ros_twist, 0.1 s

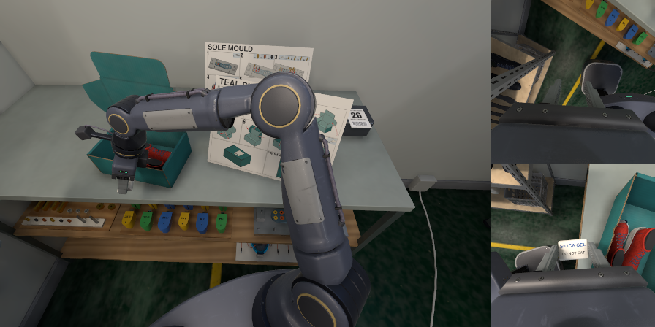R 485 152 140, 8 41 -91, 98 -21 0, 59. L 354 394 209, 0 -1 -100, -1 -100 1, 45. Base. Head -21 50. Camera 44 -24 630, 59 -23 -77, -36 -93 0

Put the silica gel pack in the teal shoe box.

right_twist: {linear: {x: -0.005, y: -0.010, z: 0.004}, angular: {x: 0.00, y: 0.00, z: 0.00}}
right_gripper: {position: 0.053}
left_twist: {linear: {x: -0.005, y: -0.011, z: 0.006}, angular: {x: 0.00, y: 0.00, z: 0.00}}
left_gripper: {position: 0.045}
cmd_vel: {linear: {x: 0.150, y: 0.264}, angular: {z: -0.38}}
head: {pan: 0.00, tilt: 0.00}
